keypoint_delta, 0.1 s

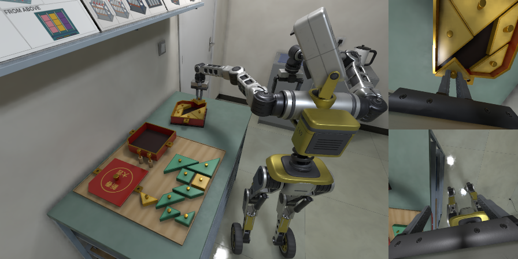R 489 511 972, 0 100 0, 100 0 -6, 110. L 47 709 1253, -1 100 -3, -96 0 28, 14. Base. Camera 1664, 1 62 78, 100 -2 0

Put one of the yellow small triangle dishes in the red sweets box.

R500500500 L499508500513499496485499504 B500500500
